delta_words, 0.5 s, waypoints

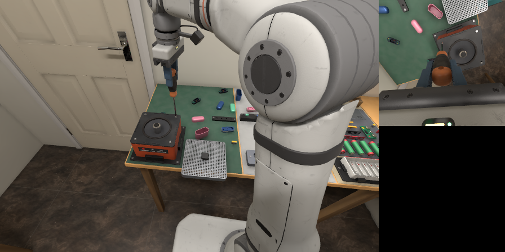R -57 311 486, 1 100 0, -35 0 -94, 31. Base. Head 8 48. Camera 580, 0 74 67, 100 0 0

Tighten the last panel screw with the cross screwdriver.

R right 2 down 3 away 3 cw 67 close 9 B500500500
